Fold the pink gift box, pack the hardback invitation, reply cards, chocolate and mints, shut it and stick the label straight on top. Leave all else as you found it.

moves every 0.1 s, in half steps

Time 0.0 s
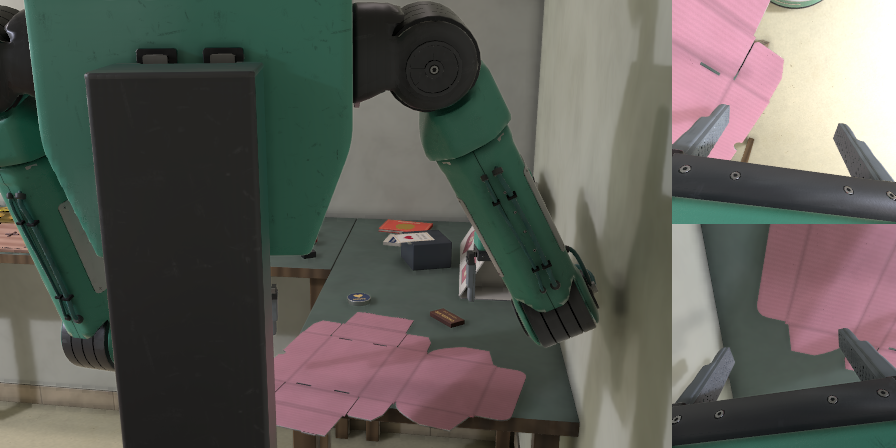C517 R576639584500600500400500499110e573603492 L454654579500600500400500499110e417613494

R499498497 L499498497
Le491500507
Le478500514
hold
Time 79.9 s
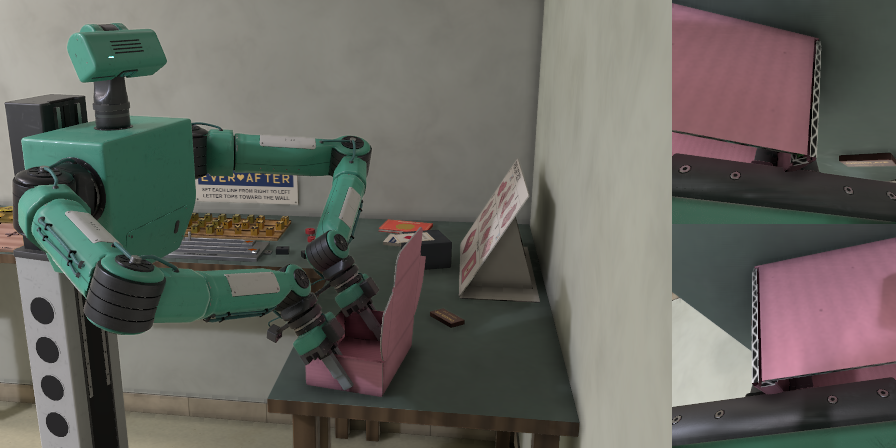C517 R504675569554582481534500594010e421605509 L524676621555581480531503595011e507600719

L506546500
hold
L504544499
L502528501
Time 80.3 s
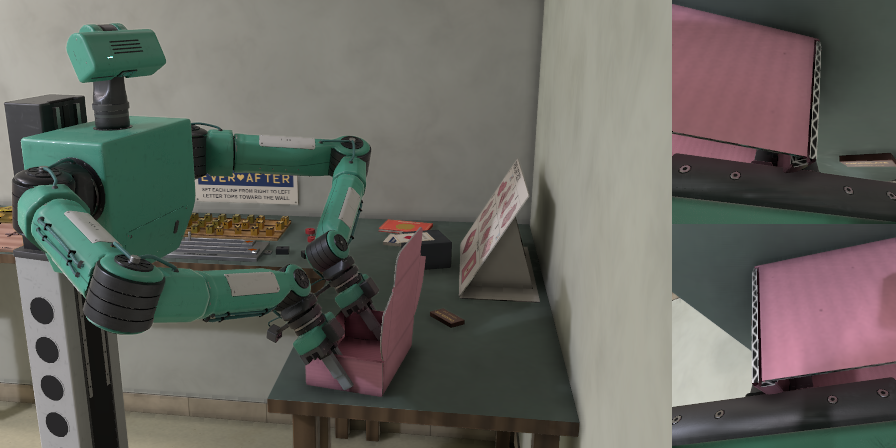C517 R504675569554582481534500594010e421605509 L524676621555581480531503595010e507600719

L499510502498502493500
L500506500
L500506500
hold
hold
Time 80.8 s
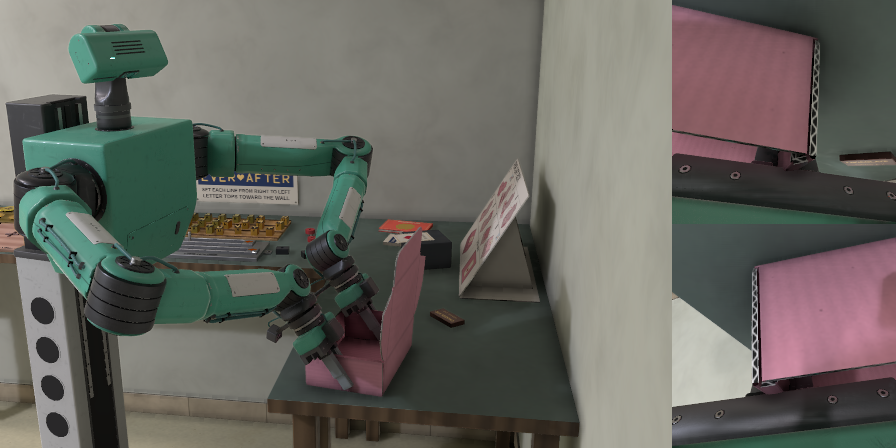C517 R504675569555581480534500594010e420605509 L524675621555581480532502595010e507599719

R499508496498500495524
R501492498497500497500
R494456500501498503500 L500508500
R488422504505496510486 L500506500496502492492
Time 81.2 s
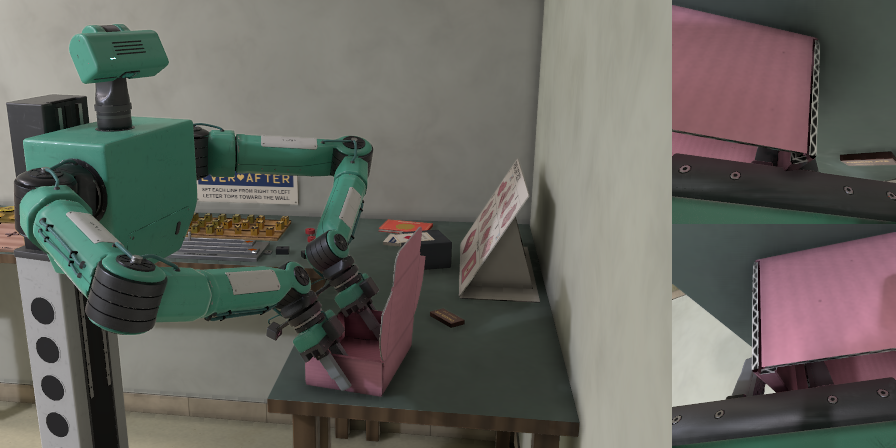C517 R504672569553582481533500594034e420603509 L524675621555581480532502595010e507599719

R484424509513496517500 L500502500498500493500
R488448515522496523500 L500498500
R491468518527496524500 L501498498
R495474520530496523500
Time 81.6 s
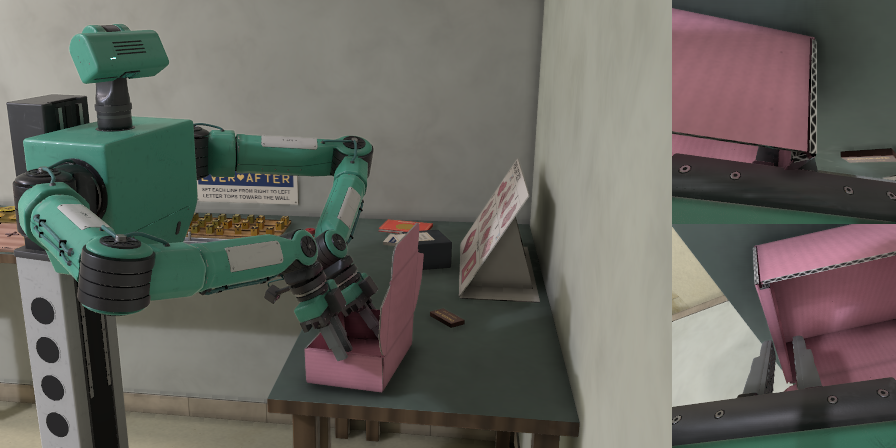C517 R502660572541591494531492595020e418595506 L524675621557580479532502595009e507599719

R495476521530496523500
R494478528532496524479 L497502501503498497500
R498480535533494522500 L497506501
R502482543535492516500 L498510499
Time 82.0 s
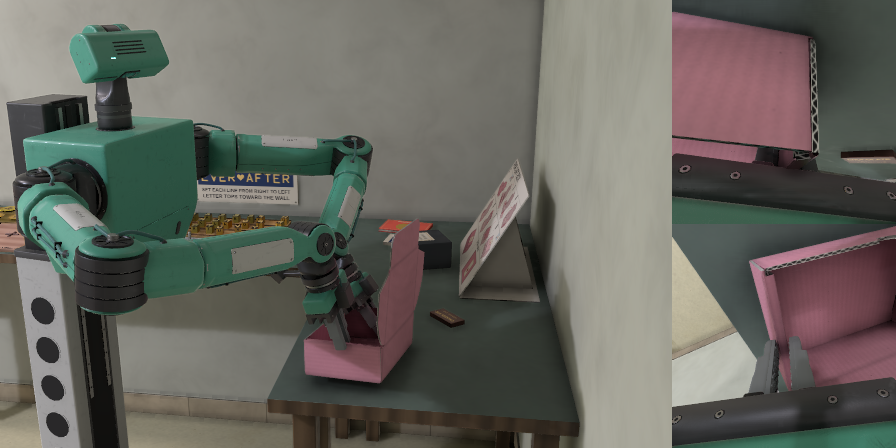C517 R501656573525596513532479592010e417595506 L524675622556579476534505594010e507599723

R510486561539492510500
R517492572545492505500 L496508488508494494494
R524500583547490504500 L494506481506494494494
R526504590548490502500 L492504476507496492493
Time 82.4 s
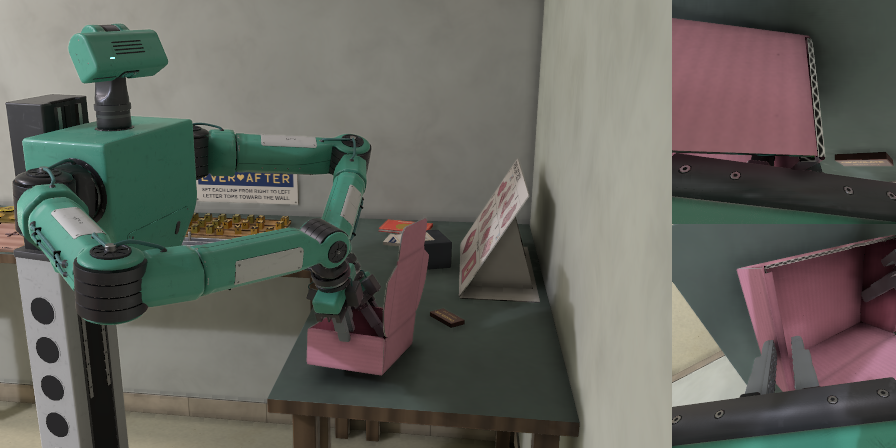C517 R503653578518592534530461587021e417599506 L525676625555580476534505594015e506599725

R498500499498500499500 L499500502500500500492
R494500494492502499500 L499500497500500500491
L498502499506496496493
L498502495506498494495
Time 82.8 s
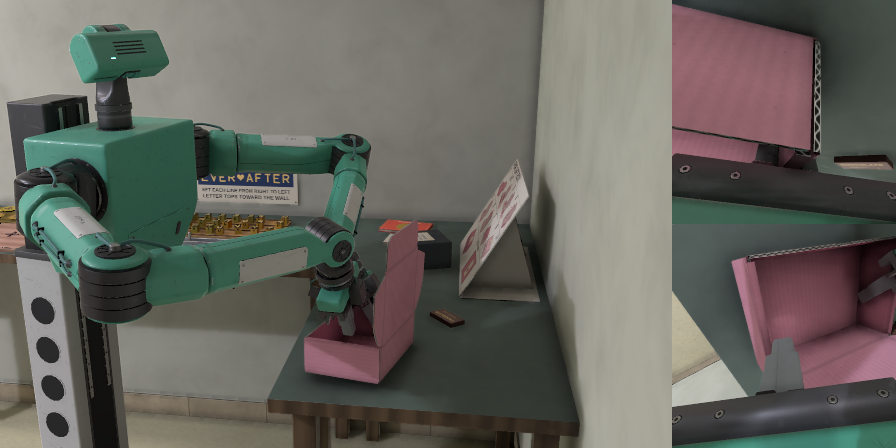C517 R504653579517592535530462587000e418599507 L525675625553581475534507594010e506599726

L500502500504498495495
L500502500501498496497
L500500500503498491500
L500500500510498484500
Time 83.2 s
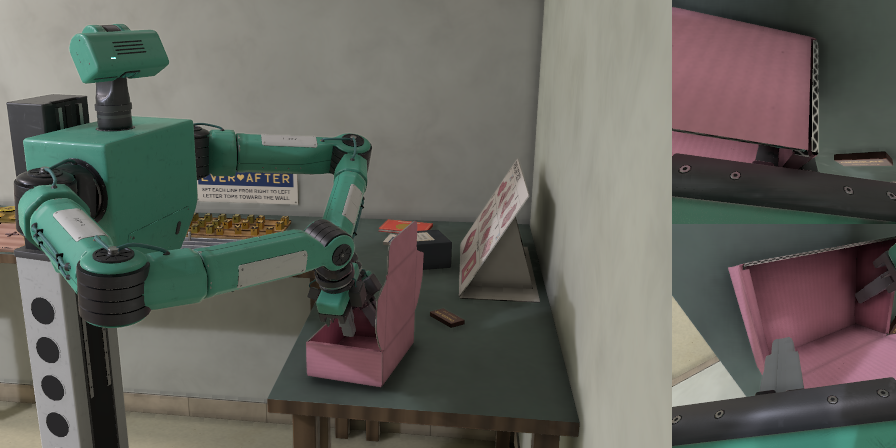C517 R504653578518592536530460587000e417600506 L525675625555580477534503594009e507599724

hold
L499506502498498493525
hold
hold
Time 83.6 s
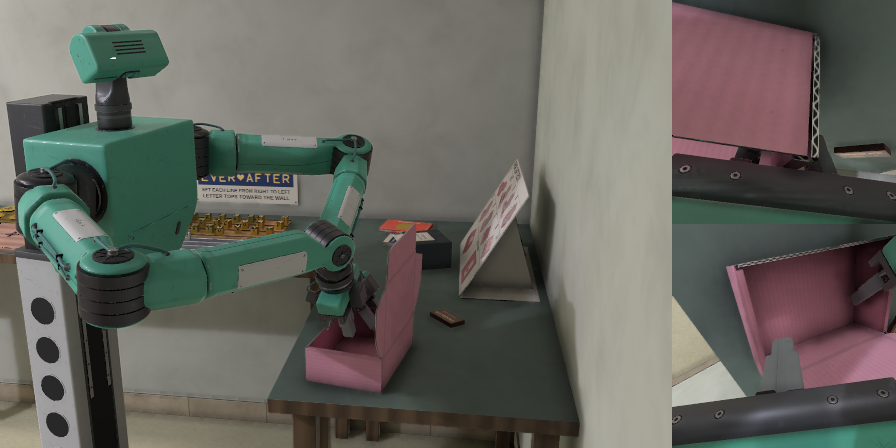C517 R504653578518592536530460586000e417600506 L526675624559578479533500594034e507599722

hold
hold
L499502504
L499496504
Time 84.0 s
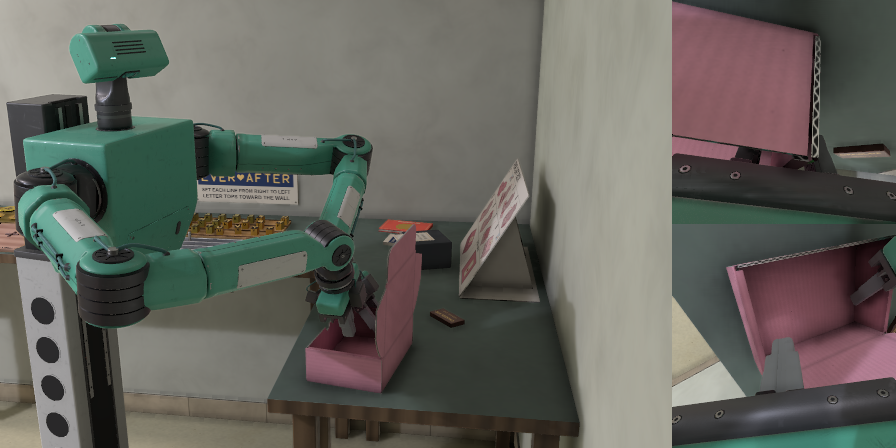C517 R504653578518592536530460586000e417600506 L525675625559578480533500594034e507599722

L499496502
L499496502
hold
hold
hold
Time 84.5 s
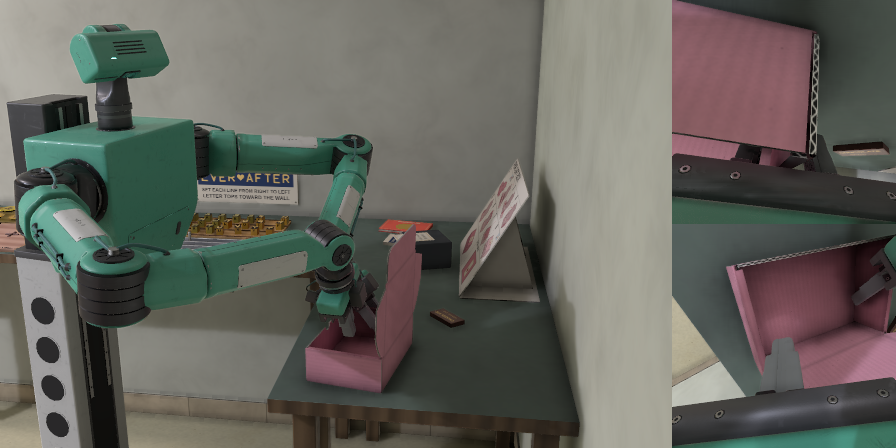C517 R504653578518592536530460587000e417600506 L526674625560578479533500594034e507599723

hold
hold
L499498504
hold
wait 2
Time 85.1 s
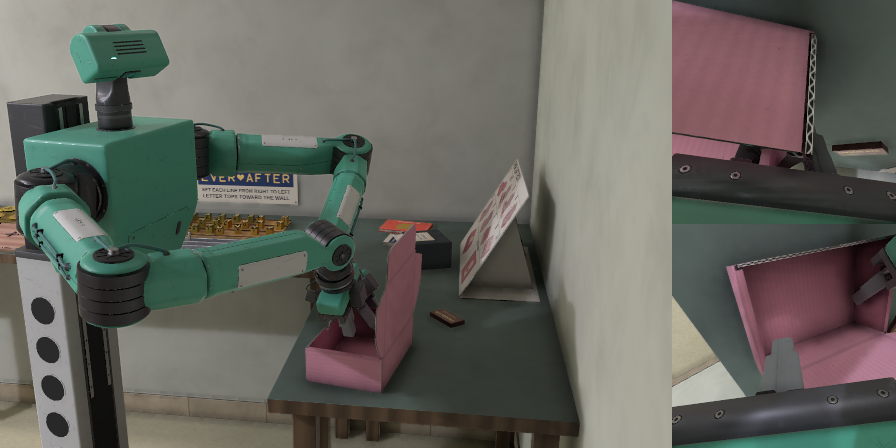C517 R504653578518592536530460587000e417600506 L526674625560578479533500594034e507599723

R465494473495498496540
R431488442489498494540 L497494501501500503500
R412484425486498493540 L491462501504502512500
R413484427486498493519 L486430504505504521500
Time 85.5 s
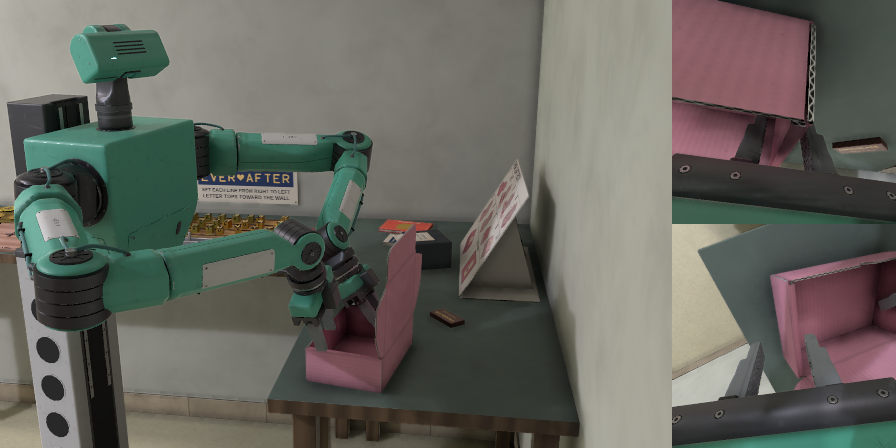C517 R491651567521593529528465590044e405598499 L525669625555581480534500594034e507597724

R416486430487498495500 L481422512508502526500
R416486430487498495500e405482469 L476434521511502529500
R415486430485496495500e401484474 L471442524513502530500
R415486430486496493500e393484477 L472448532509496529540
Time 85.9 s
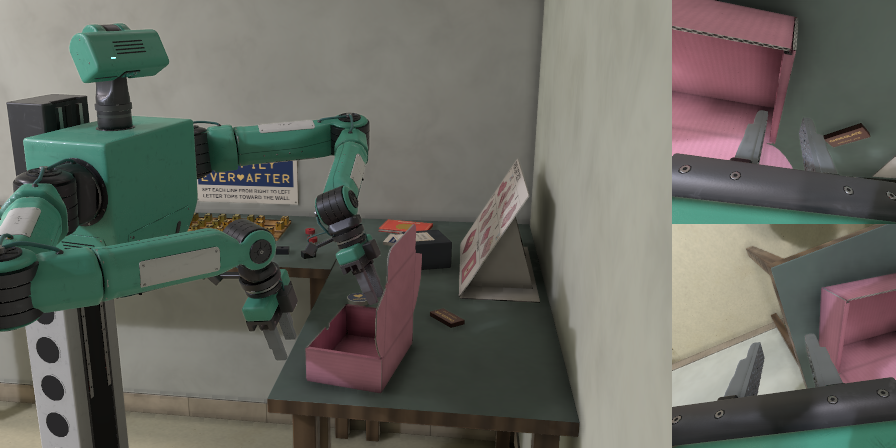C517 R473648552525595520524473593044e384594492 L520656629537592486535500594036e506586728

R415486430487498493500 L495468562502476520540
R416484430487498495500 L522490593496456511540
R416484432485498495500 L537500611492444506540e473502584
R423486437487498495500 L540504614492442506524
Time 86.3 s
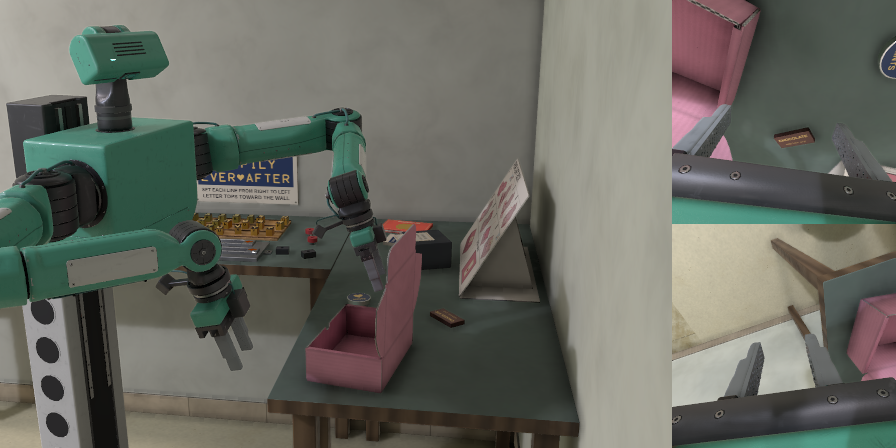C517 R456646537529595512522481596044e359593490 L524654648532594493504506600110e502585741

R451490459492498497500 L539502611492442506500
R480496484 L539504613492442506500
L541504612490442503500
L539502611492442504500e459506568
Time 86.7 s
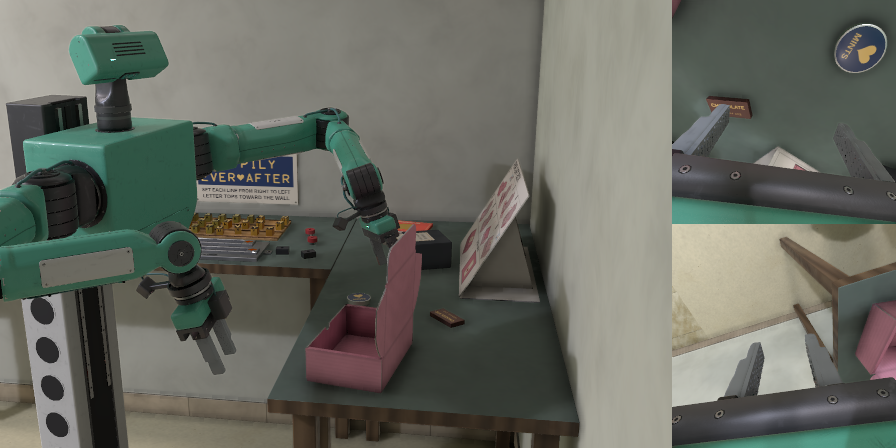C517 R452645534530595510521483596044e350593491 L533654671531595500463512592110e494587759

R499498502 L537500611492442506500e460504560
L535500610492442506500e459506556
L535504612492442506500e458508553
L537502611492444504500e461508546
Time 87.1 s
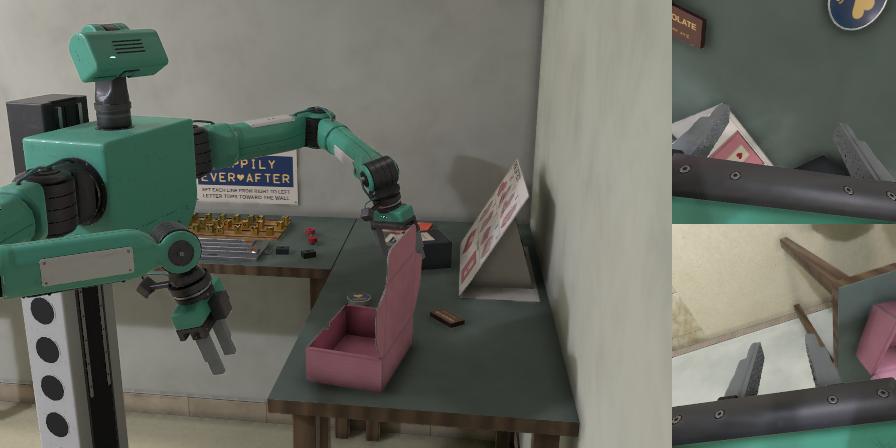C517 R452645534530595510521483596044e350592491 L540655694525597506428514568110e485588771

L538500609490444503500e463506540
L538502609490442503500e463506538
L536502608492442504500e468504531
L536500608492442506500
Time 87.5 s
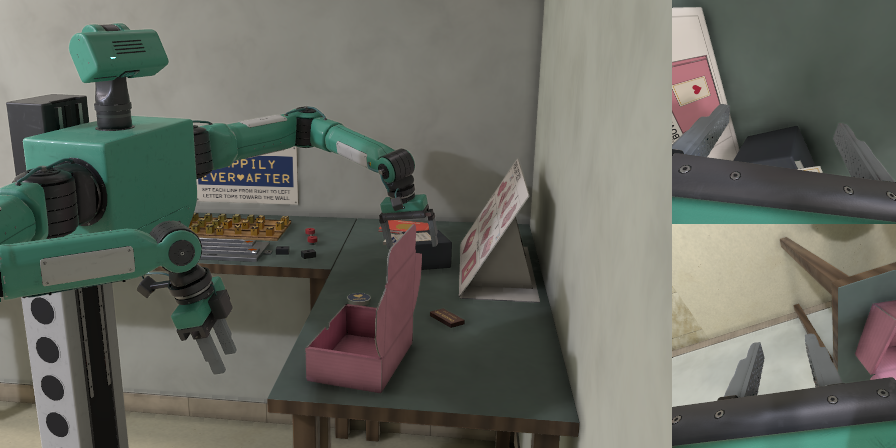C517 R452645534530595510521483596044e350592491 L548656716519598509407515532110e477589780

L536500608492442506500
L535502610492442504500
L536500608492444504500
L536500608490444503500
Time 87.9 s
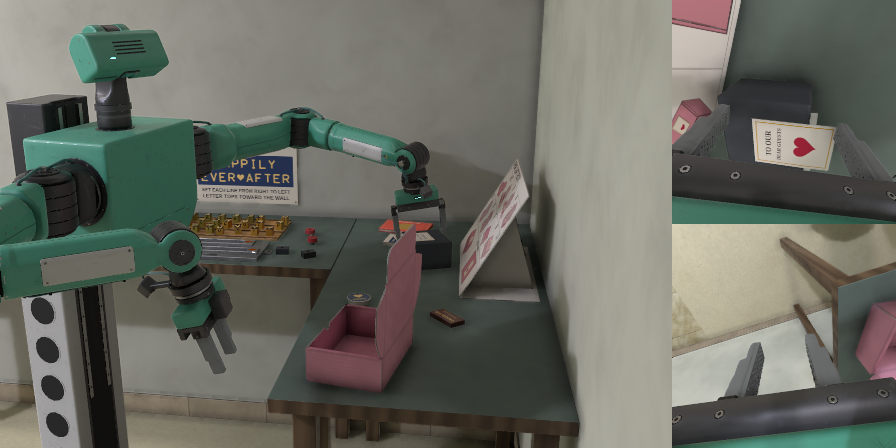C517 R452645534530595510521483596044e350592491 L556656739512599509401513491110e472590784

L536502608490442503500
L536502608492442504500e501500496
L537500606492444504500e512498491
L537498606492444504500e518498485
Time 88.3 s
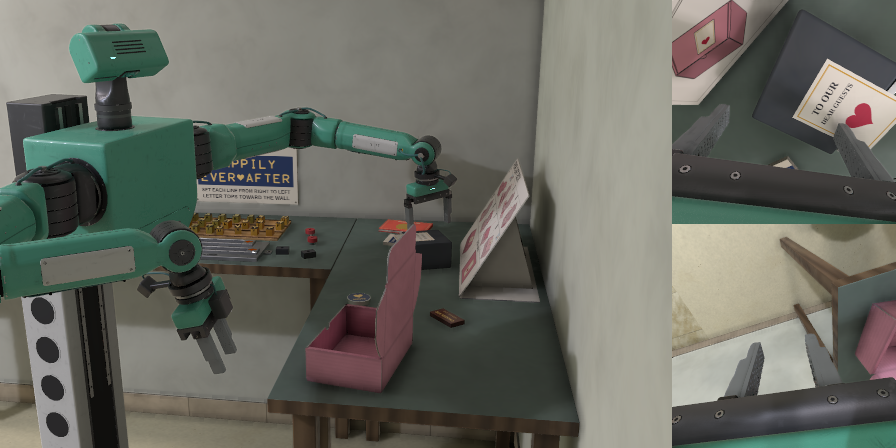C517 R452645534530595510521483596044e350592491 L563657758506600507411508455110e471591785

L537500606492444504500
L537500606492442504500
L537502606492442504500
L535500599492446504500
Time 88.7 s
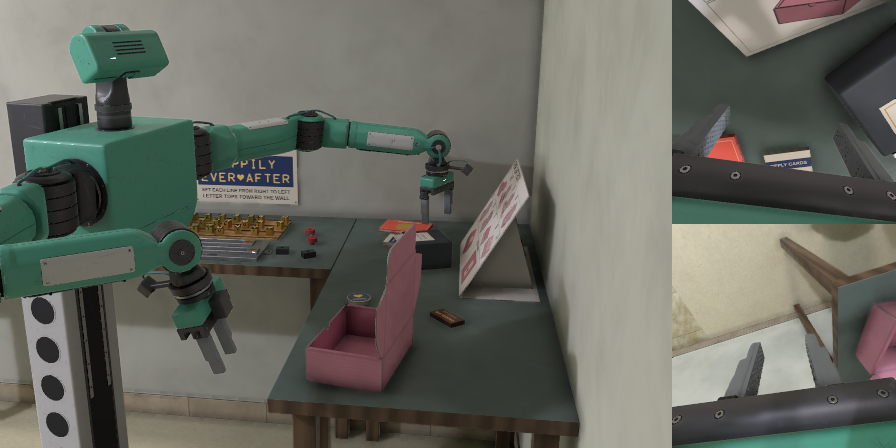C517 R452645534530595510521483596044e350592491 L572657783500600501441501419110e477592780

L522500563495466502500
L507498522
hold
hold
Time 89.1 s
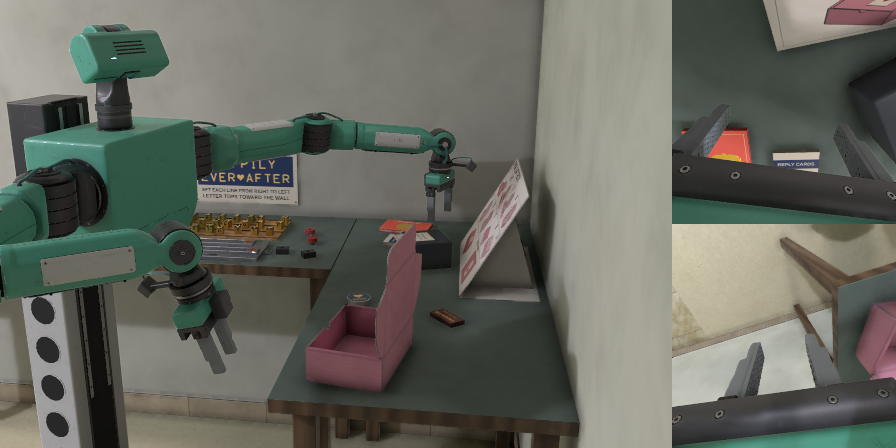C517 R452645534530595510521483596044e350592491 L574657789499600499449499414110e482593775

hold
hold
R497498497 L498498495
R495498496 L498496495
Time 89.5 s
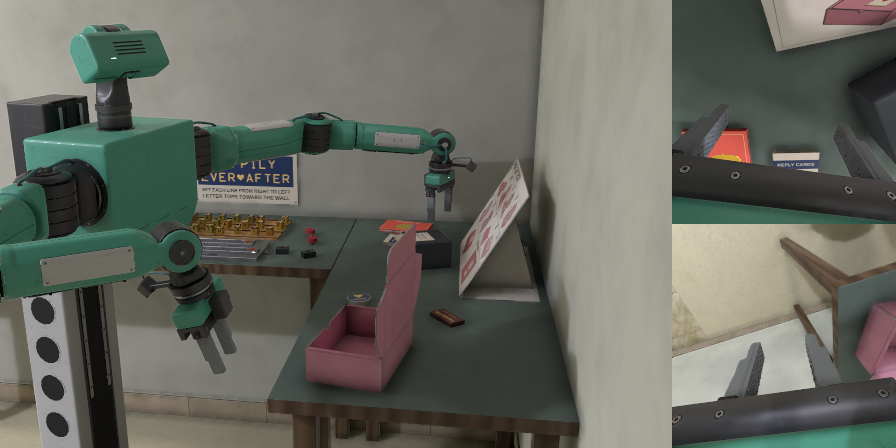C517 R452645534530595510521483596044e350592491 L574658788499600499449499414110e482593775

hold
hold
hold
hold
B503503510
